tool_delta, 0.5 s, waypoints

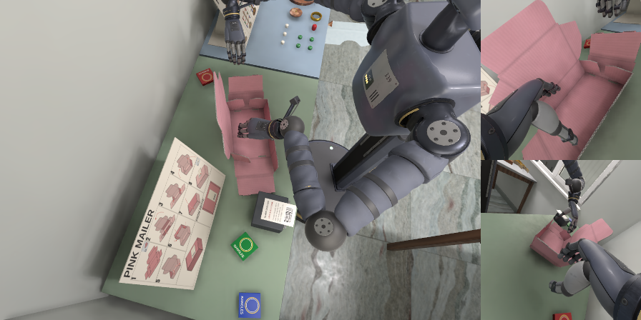R 4 810 799, 4 97 -25, 17 -26 -95, 52, tips 15 14 124, 22 80 126, 4 81 126, -12 81 122, -27 83 109. L 71 853 469, 1 98 17, 93 5 -36, 96, tips 15 13 123, 21 -106 124, 4 -106 125, -12 -107 122, -28 -104 102. Base. Camera 973, 1 92 39, 100 -1 0

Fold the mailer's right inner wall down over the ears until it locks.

R500500500500500500501t500501500i500499500m500500500r500500500 L515469519492494557500t500499501i500501500m500500500r500500500l500500500 B500500500
